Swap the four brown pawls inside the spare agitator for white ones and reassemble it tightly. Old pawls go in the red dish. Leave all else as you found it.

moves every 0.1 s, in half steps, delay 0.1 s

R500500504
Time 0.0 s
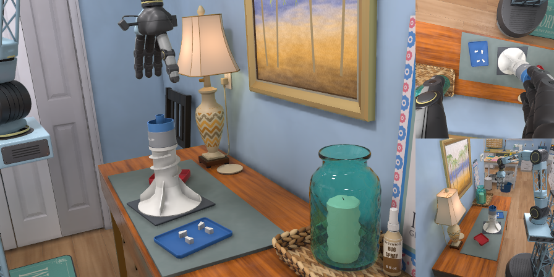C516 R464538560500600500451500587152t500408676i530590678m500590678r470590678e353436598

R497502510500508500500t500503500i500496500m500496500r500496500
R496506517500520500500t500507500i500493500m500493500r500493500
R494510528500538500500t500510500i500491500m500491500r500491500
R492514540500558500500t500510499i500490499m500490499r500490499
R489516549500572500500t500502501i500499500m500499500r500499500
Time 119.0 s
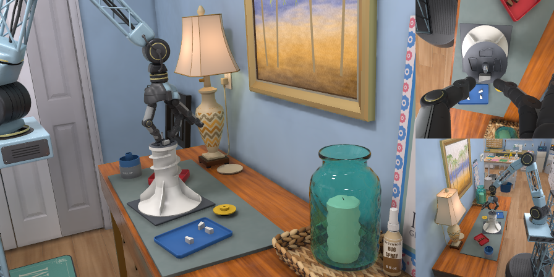C516 R457594612500600500584500554034t500470676i530624658m500527678r470623659e374443599

R517524433501540502500e539524452
R522554414500550500500e562538444
R526572402500558500500
R525578400498560501500
R523580401497560499500
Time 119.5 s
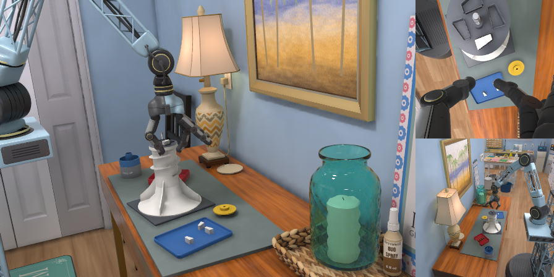C516 R462603594500600501598500520035t500470676i530625657m500528678r470623659e381447592

R523580401497560499500
R523578401497560499500
R525580398497560499500
R525582400497560499500
R524582403497560497500
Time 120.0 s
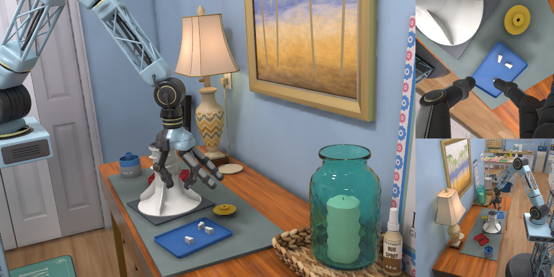C516 R469625564499600501592501460035t500470676i530625656m500528678r470623659e398460584

R521580417497558497500
R516576436497552499500
R510564460499540498500
R505548481499526498500
R500528494497514497500
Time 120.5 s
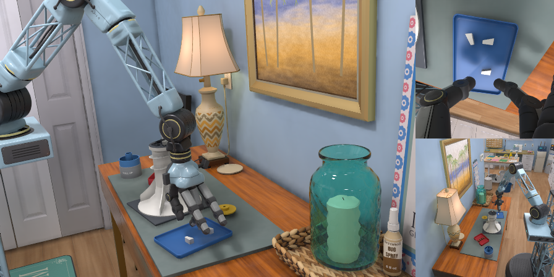C516 R474644546499600501565501424035t500470676i530625656m500528678r470623659e412475576

hold
R500502504
R499500503500500500500
hold
hold
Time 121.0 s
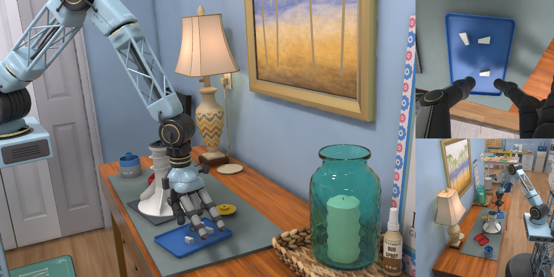C516 R474646546500600500562500421035t500470676i530625656m500528678r470623659e414477576

R499510503
R498522505500502500500e519540460
R498538505500504500500e524550458
R498546501500504500500e529558459
R498544501e529556463
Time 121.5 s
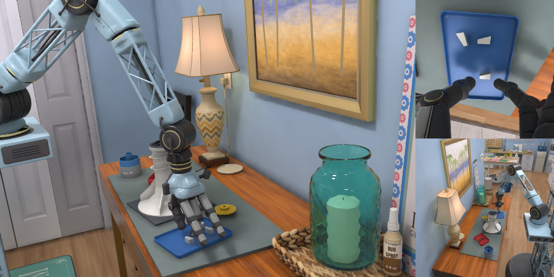C516 R473652546500600500560500420035t500470676i530625656m500528678r470623659e416480574

R499536503t500502500m500499500r500502498e525550465
R498522505t500505500m500495500e518540465
R497512503e513534467
R499506503t500505500m500495500e509530469
Rt500505500m500496500e507530469
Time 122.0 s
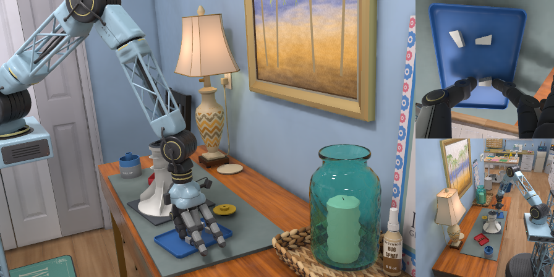C516 R473658546500600501560501420028t500473676i530625656m500524678r470622659e420485573

Rm500496500
Rt500501500m500499500
Rt500504499i500497503m500493498r500501499
Rt500509497i500493506m500487495r500497502
R499504503t500512496i500493506m500484494r500493505
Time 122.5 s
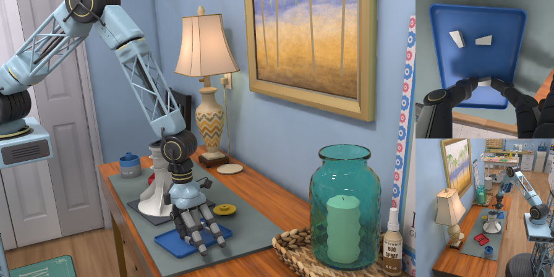C516 R473658546500600501560501420022t500475676i530624658m500520678r470621660e419486573

R499496503i500492506r500492506
R500484504t500512496i500492506m500485494r500495503
R501464513497502499500i500492506r500498501
R504448526i500492505
R511438549i500492505r500503498
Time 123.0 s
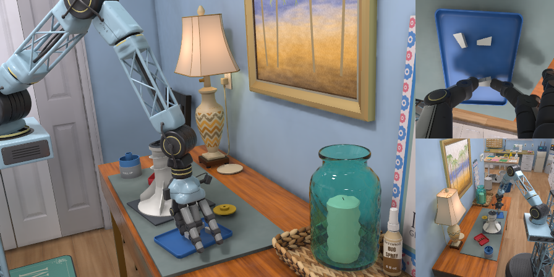C516 R474653547500600500559500419020t500477675i530612667m500520677r470605672e418483575

R515436571i500492505
R515432589i500492505
R514428597
R506422598500502500500
R500416594
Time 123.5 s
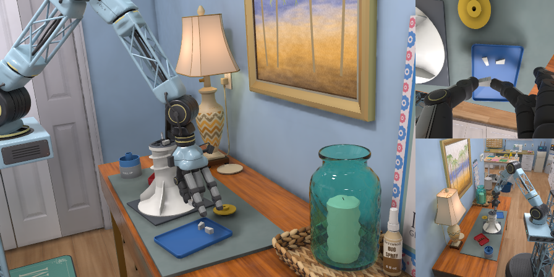C516 R477635567501600500559499419020t500477675i530600674m500520677r470605672e411470590

R496410589501502502500e466464522
R494410590
R496410589
R496410589
R494410590500502500500
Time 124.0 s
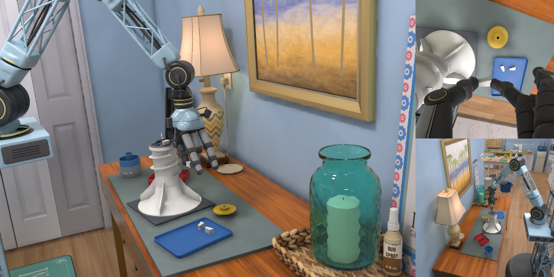C516 R476611591500600500558500418020t500477675i530600675m500520677r470605672e397456605

R493412591
R485420588
R473432584501502502500
R452456575
R436480566
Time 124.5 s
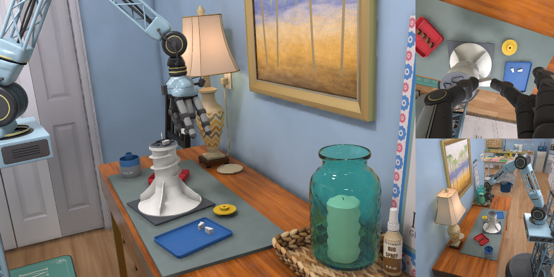C516 R472590613501600500556499417020t500477675i530600675m500520677r470605672e381446615

R433506550
R443524535
R465534520501502502500
R485530510
R495518504
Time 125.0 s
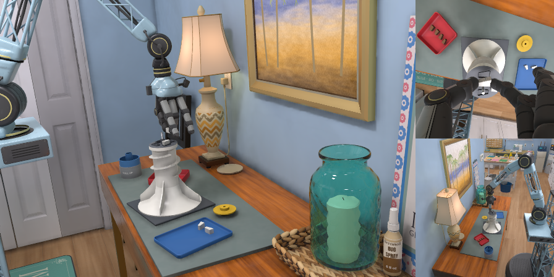C516 R459593622500600500556500417020t500477675i530600675m500520677r470605672e373442618

hold
hold
hold
R499506503
R498510501
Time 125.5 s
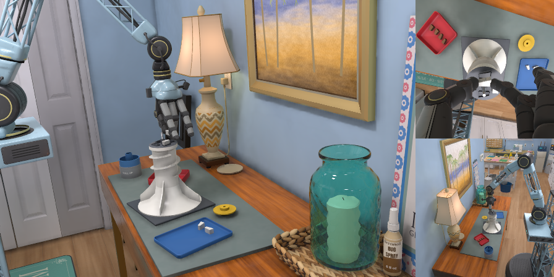C516 R458594623500600500556500417020t500477675i530600675m500520677r470605672e374443619

R498516501
R499522503500502500500
R499524503
R499520503e531514479
R497514503e528512478
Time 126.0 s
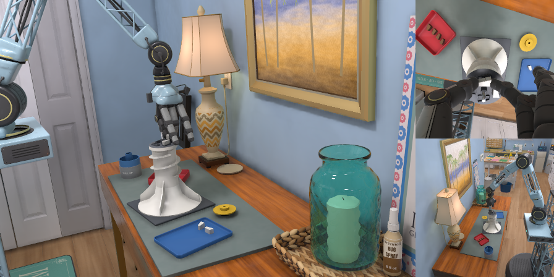C516 R458599622500600500555500416020t500477675i530600675m500520677r470605672e376444619

Re524510480
R500504504
hold
R499502503
hold
Rt500508497m500488496r500502499
R499504503t500503499m500496499r500501500
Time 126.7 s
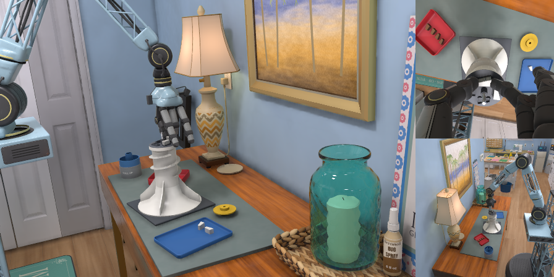C516 R458600622500600500555500416020t500477675i530600675m500520677r470605672e378445619

Rt500499500m500501500
hold
Rt500499500
Rt500499500m500500499
Rt500497500i500502499m500503500r500502499
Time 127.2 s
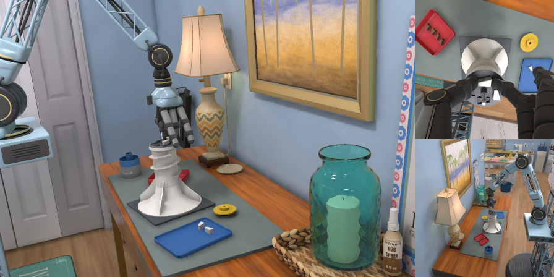C516 R458600622500600500555500416024t500475675i530600675m500522678r470605672e378445619

Rt500495500m500505500
Rt500496500i500503498m500504500r500503498
Rt500498500i500513492r500510493
Ri500517488m500501500r500513490
Ri500517488r500512491
